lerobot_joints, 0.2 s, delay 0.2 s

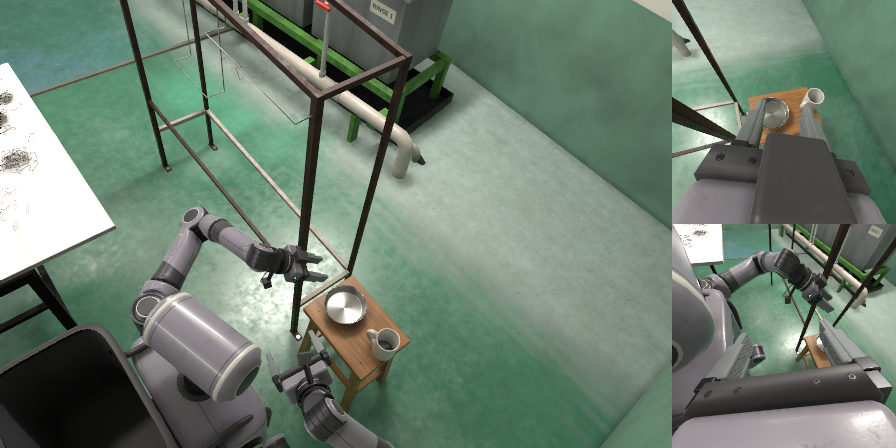R joints 99 37 -21 124 -66 89 19, 245 -94 984, 28 83 -48, 96 -19 22, 94. L joints 90 40 -62 121 59 -83 54, 491 102 816, 75 -32 -58, -39 -92 0, 50. Torso joints 26. Camera -24 -394 2037, 43 39 -81, 77 -62 11
{"right_j1.pos": 99.0, "right_j2.pos": 36.8, "right_j3.pos": -20.5, "right_j4.pos": 123.9, "right_j5.pos": -66.5, "right_j6.pos": 89.0, "right_j7.pos": 18.9, "right_grip.pos": 100, "left_j1.pos": 90.1, "left_j2.pos": 39.6, "left_j3.pos": -62.2, "left_j4.pos": 120.9, "left_j5.pos": 58.9, "left_j6.pos": -82.7, "left_j7.pos": 54.1, "left_grip.pos": 54, "t1.pos": 25.9}

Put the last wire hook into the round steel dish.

{"right_j1.pos": 98.9, "right_j2.pos": 36.8, "right_j3.pos": -20.5, "right_j4.pos": 124.0, "right_j5.pos": -66.5, "right_j6.pos": 88.9, "right_j7.pos": 18.9, "right_grip.pos": 100, "left_j1.pos": 96.4, "left_j2.pos": 50.2, "left_j3.pos": -52.8, "left_j4.pos": 122.2, "left_j5.pos": 71.8, "left_j6.pos": -90.0, "left_j7.pos": 49.9, "left_grip.pos": 54, "t1.pos": 26.2}
